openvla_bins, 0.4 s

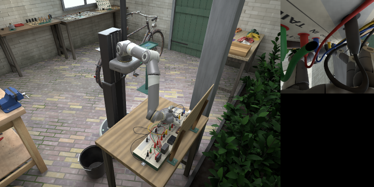R 282 190 1397, 71 16 69, -45 -64 62, 4, tips 0 -16 158, 30 95 176, 0 12 163, -30 95 176. Base. Camera 1039, 1 -81 -59

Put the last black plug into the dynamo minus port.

128 131 130 128 128 127 0 128 128 128 128 128 128 128 127 127 128 128 128 128 128 128
